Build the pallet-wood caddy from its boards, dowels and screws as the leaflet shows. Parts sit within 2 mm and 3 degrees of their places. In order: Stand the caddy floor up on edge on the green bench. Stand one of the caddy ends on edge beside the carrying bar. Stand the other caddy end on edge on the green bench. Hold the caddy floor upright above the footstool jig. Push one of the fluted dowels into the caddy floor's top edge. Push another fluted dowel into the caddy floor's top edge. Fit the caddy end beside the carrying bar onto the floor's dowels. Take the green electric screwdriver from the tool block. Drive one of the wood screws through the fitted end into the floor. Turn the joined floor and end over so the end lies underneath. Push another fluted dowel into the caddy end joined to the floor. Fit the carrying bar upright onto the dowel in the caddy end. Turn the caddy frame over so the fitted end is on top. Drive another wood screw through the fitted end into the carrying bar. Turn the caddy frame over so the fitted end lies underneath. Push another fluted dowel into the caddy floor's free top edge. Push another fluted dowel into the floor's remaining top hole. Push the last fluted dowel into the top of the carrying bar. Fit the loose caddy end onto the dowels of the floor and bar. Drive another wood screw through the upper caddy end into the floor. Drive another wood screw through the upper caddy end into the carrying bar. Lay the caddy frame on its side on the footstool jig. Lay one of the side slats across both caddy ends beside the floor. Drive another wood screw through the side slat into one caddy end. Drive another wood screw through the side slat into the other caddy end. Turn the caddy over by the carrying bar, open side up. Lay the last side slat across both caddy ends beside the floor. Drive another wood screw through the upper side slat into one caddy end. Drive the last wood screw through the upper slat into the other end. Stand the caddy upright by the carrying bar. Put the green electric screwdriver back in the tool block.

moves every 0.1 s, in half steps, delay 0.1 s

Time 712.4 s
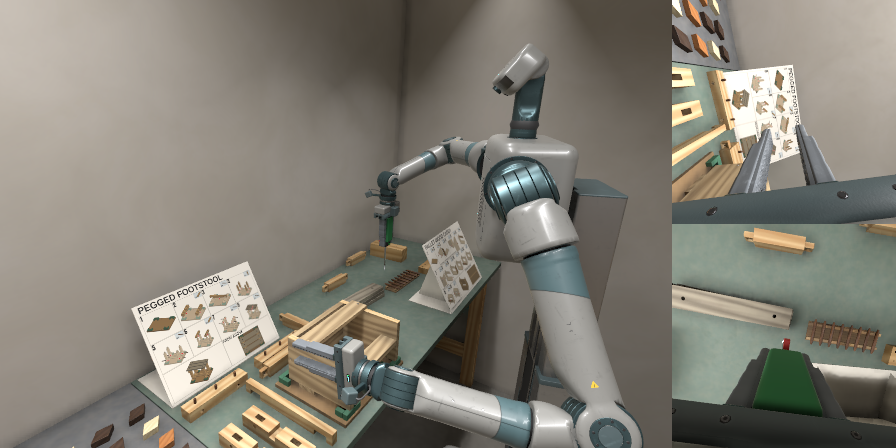C517 R549637623500600504562496578042e620544660 L476637445419511558492401507034e611629380

R412468414505502503500
R414470414504504505500
R416472413504502505500
R418470413504502505500e381490462
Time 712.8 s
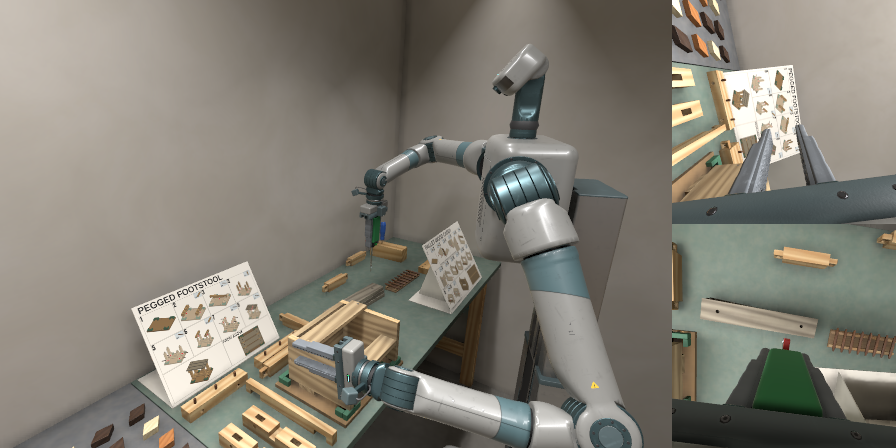C517 R534633608498600507563495577042e598543656 L476637445419511558492401507034e612629380

R420470412504502505500e379486454
R419470410504502505500e383486449
R420472406502502506500e386490444
R419472404502502508500e390492436
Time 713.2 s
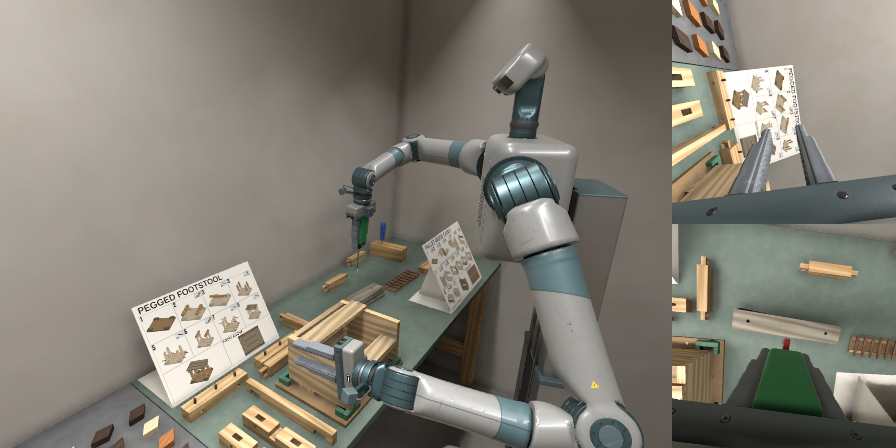C517 R521629595497599509564495576042e583542650 L476637445419511558492401507034e612629380

R423472401e392492431
R424474400502500506500e394492424
R430472396502500506500e399490421
R431474396e408492420
